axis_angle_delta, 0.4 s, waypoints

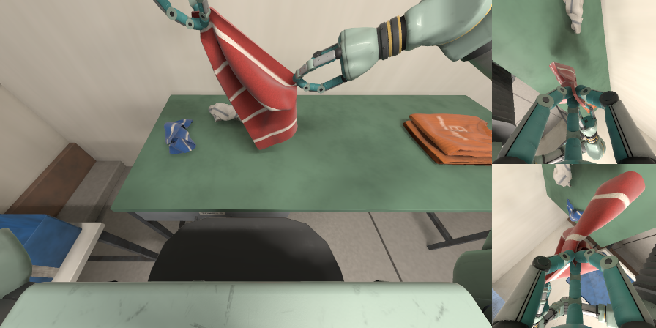R 514 -134 1175, 34 76 -55, -93 17 -34, 3, tips 0 -7 148, 7 6 144, -8 8 147. L 514 89 1287, 42 -38 -83, 91 9 42, 0, tips 0 11 148, 5 -4 148, -5 -5 148. Base. Head 0 52. Camera 101 -1 1363, 61 0 -79, 0 -100 0

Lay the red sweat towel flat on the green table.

right position: 0.1 2.8 -2.9; rotation: 0.89 0.28 0.35 11.1; gripper: 4.4; thumb: 0.0 3.5 -2.7; index: -3.4 -2.2 -3.4; middle: 3.6 -2.3 -3.7
left position: 0.0 -3.1 4.2; rotation: 0.93 -0.24 0.28 8.4; gripper: 5.4; thumb: 0.0 -3.6 -2.7; index: -4.1 2.5 -4.4; middle: 3.9 2.5 -4.4
base: 0.0 -0.1 0.0
head: -0.2 0.0
